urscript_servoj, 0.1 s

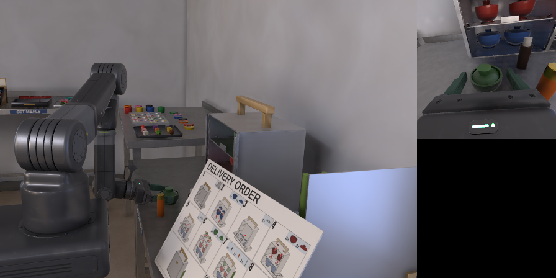R joints -72 82 105 -110 80 7, 380 376 792, 98 0 -21, 0 -100 0, 92. Torso joints 508. Base. Camera 169 -844 1306, 27 93 -24, 96 -27 3
servoj([-1.2496, 1.4277, 1.8306, -1.9139, 1.3980, 0.1177])
rq_move(42)
set_torso([0.508])
set_base([0.000, 0.000, 0.0000])

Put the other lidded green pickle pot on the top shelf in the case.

servoj([-1.2502, 1.4339, 1.8269, -1.9127, 1.4072, 0.1199])
rq_move(135)
